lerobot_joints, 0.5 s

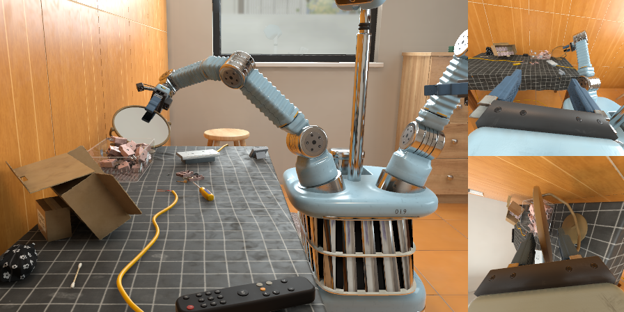R joints 72 21 -59 78 88 104 125, 74 -754 122, 86 -25 -45, -51 -37 -78, 46. L joints -1 3 -3 112 65 88 60, 393 75 235, -11 -99 -7, -99 12 -10, 94. Torso joints 201. Camera 1548 -466 326, -97 1 -23, 0 100 0
{"right_j1.pos": 72.1, "right_j2.pos": 21.4, "right_j3.pos": -59.4, "right_j4.pos": 78.1, "right_j5.pos": 88.4, "right_j6.pos": 104.2, "right_j7.pos": 125.3, "right_grip.pos": 48, "left_j1.pos": -1.0, "left_j2.pos": 3.0, "left_j3.pos": -3.2, "left_j4.pos": 112.1, "left_j5.pos": 64.8, "left_j6.pos": 87.7, "left_j7.pos": 60.3, "left_grip.pos": 100, "t1.pos": 200.8}

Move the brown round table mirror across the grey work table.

{"right_j1.pos": 84.6, "right_j2.pos": 19.3, "right_j3.pos": -49.5, "right_j4.pos": 74.6, "right_j5.pos": 84.9, "right_j6.pos": 107.0, "right_j7.pos": 126.3, "right_grip.pos": 48, "left_j1.pos": -1.0, "left_j2.pos": 3.0, "left_j3.pos": -3.2, "left_j4.pos": 112.2, "left_j5.pos": 64.8, "left_j6.pos": 87.6, "left_j7.pos": 60.3, "left_grip.pos": 100, "t1.pos": 201.2}
